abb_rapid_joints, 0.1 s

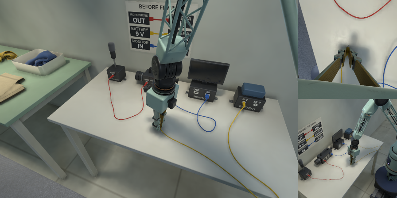R joints -9 33 128 8 14 -35, 632 108 25, 7 5 -100, 58 -81 0, 11. Torso joints 25. Base. Camera 162 279 631, 73 -20 -66, -28 -96 -3
MoveAbsJ [-9.1,33.1,128.2,8.4,14.4,-34.5], vmax, fine, tool0;
g_MoveTo 10.9;
Set_torso [24.7];
Set_base [0.0,0.0,0.0];

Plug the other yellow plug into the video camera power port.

MoveAbsJ [-9.0,31.8,127.8,7.6,16.0,-33.7], vmax, fine, tool0;
g_MoveTo 0.1;
